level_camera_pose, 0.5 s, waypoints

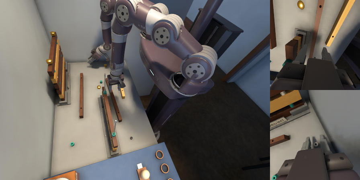R -256 729 866, -66 75 -4, -6 0 100, 34. L -15 670 537, 0 100 0, 93 0 37, 52. Base. Camera 1522, 15 76 63, 98 -19 0
R436682466434575496494500600034 L496667384500600500593500537052 B500500500

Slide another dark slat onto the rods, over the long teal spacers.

R437692465 L497684384
